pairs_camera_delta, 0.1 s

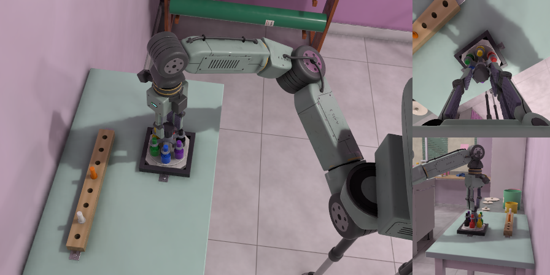R -95 -29 1142, -7 56 82, 65 -60 47, 39. Base. Camera 1054, 7 -57 -82

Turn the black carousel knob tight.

position x=+0 y=+0 z=+0 rotation rx=+0.1 ry=-0.1 rz=-0.1 | base forward=+0 left=+0 turn_left=+0.0
